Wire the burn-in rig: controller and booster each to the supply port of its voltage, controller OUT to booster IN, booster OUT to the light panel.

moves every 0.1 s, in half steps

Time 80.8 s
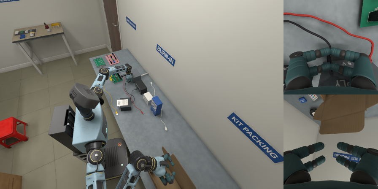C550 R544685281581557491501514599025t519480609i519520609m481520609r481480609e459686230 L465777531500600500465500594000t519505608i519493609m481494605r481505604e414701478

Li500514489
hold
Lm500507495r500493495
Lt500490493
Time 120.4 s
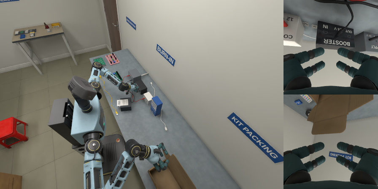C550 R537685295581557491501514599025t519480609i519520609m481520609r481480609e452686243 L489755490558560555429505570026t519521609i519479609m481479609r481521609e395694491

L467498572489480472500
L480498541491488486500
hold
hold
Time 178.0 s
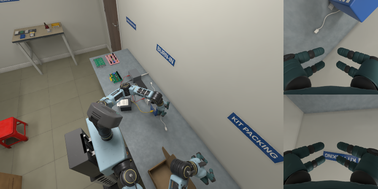C550 R589685285581557512477514596025t519480609i519520609m481520609r481480609e521686213 L552724394544590505543474586026t519521609i519479610m481479609r481521609e470701432

hold
hold
hold
hold
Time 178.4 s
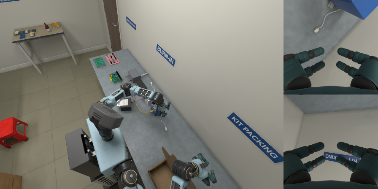C550 R591686284581558512477514596025t519480609i519520609m481520609r481480609e521686213 L554724393543590505543474586026t519521609i519479610m481479609r481521609e470701431

L496498500500502500500
L505498488504510500500
L519502473510520502500
L532520452518538503500
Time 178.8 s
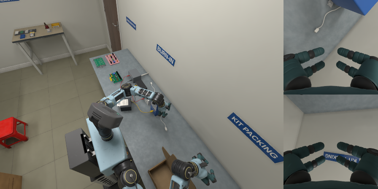C550 R591685284581557512477514596025t519480609i519520609m481520609r481480609e521686213 L555724392543590505547473584026t519521609i519479610m481479609r481521609e472700430

L541544440524552509500
L539574444525564517500
L532596458523566527500
L519612477520566537500
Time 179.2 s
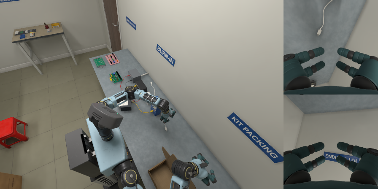C550 R591686284581558511477514596025t519480609i519520609m481520609r481480609e521686213 L562736382535594504576470558025t519521609i519479610m481479609r481521609e479701423

L510620492514564543500
L504628500508560550500
L500632502502556550500
L498630502500544540500
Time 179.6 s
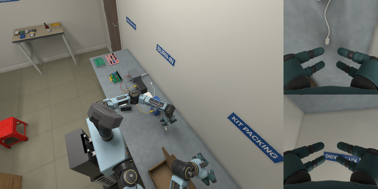C550 R591686284581558511477514596025t519480609i519520609m481520609r481480609e521686213 L563757382509600501596491528025t519521609i519479610m481479609r481521609e486705414

L498618502499532526500
L496594502501518514500
L496566502
L496538502
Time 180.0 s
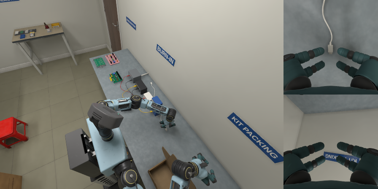C550 R591686284581558512477514596025t519480609i519520609m481520609r481480609e521686213 L562772382500600500599500517025t519521609i519479610m481479609r481521609e489710406

hold
hold
hold
hold
L496506506
